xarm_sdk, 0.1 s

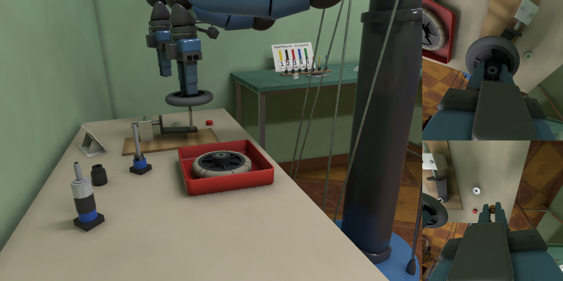R 470 -321 163, 0 0 -100, 0 -100 0, 15. L 472 -121 143, 0 0 -100, 0 -100 0, 36. Base. Camera 754 642 298, -38 -86 -35, -90 42 -6
right.set_servo_cartesian([470.2, -321.2, 163.1, -179.9, 0.0, -0.1])
right.set_gripper_position(131)
left.set_servo_cartesian([472.2, -120.6, 143.3, -180.0, 0.1, 0.0])
left.set_gripper_position(329)
base.move(0.0, 0.0, 0.0)

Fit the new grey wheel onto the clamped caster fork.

right.set_servo_cartesian([470.0, -321.4, 163.2, -179.9, 0.0, -0.1])
right.set_gripper_position(0)
left.set_servo_cartesian([472.4, -120.8, 140.0, -180.0, 0.0, 0.0])
left.set_gripper_position(0)
